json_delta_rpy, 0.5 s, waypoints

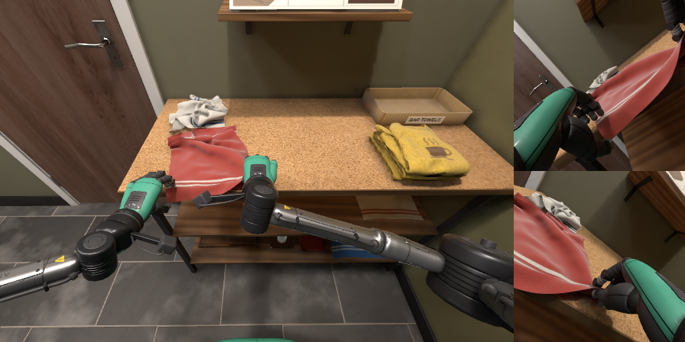R 522 8 827, 41 -2 -91, 91 -1 41, 0, tips 19 53 123, 27 61 127, 4 44 123, -13 46 122, -27 49 109. L 484 230 810, 57 -4 -82, -82 6 -57, 40, tips 15 -19 124, 21 -74 125, 4 -74 125, -12 -75 121, -27 -77 109. Base. Head 0 38. Camera 157 0 1258, 68 0 -74, 0 -100 0

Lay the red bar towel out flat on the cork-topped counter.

{"right": {"position": {"x": 0.2, "y": 0.0, "z": 0.2}, "rotation": {"roll": 0.0, "pitch": 0.1, "yaw": 0.0}, "thumb": {"thumb_x": 0.7, "thumb_y": 27.0, "thumb_z": -16.3}, "index": {"index_x": -7.4, "index_y": -25.6, "index_z": -10.9}, "middle": {"middle_x": 0.5, "middle_y": -3.9, "middle_z": -2.4}, "ring": {"ring_x": 0.0, "ring_y": 0.1, "ring_z": 0.0}, "little": {"little_x": 0.1, "little_y": 0.0, "little_z": 0.0}}, "left": {"position": {"x": 0.9, "y": 0.2, "z": -16.4}, "rotation": {"roll": -0.5, "pitch": -9.4, "yaw": 0.1}, "thumb": {"thumb_x": 0.2, "thumb_y": 0.6, "thumb_z": -0.2}, "middle": {"middle_x": 0.0, "middle_y": 0.3, "middle_z": 0.0}, "ring": {"ring_x": -0.2, "ring_y": 0.4, "ring_z": 0.1}, "little": {"little_x": 0.3, "little_y": -0.1, "little_z": 0.0}}, "base": {"forward": -0.1, "left": 0.0, "turn_left": 0.0}}
